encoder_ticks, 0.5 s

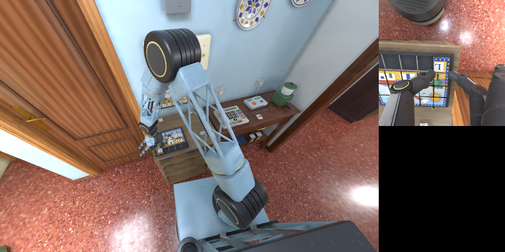R joints -27 40 12 119 -20 23 -43, 509 333 61, 0 0 -100, -13 99 0, 28, tips 0 -27 176, 30 121 161, 0 24 178, -30 124 157. Torso joints 548. Camera 14 189 893, 61 -12 -78, -19 -98 0
1743,2498,2183,3405,1819,2309,1561,28,0,-27,176,30,121,161,0,24,178,-30,124,157,548

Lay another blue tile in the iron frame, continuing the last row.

1826,2532,2210,3281,1795,2377,1453,28,0,-27,176,30,125,157,0,24,179,-30,125,157,548
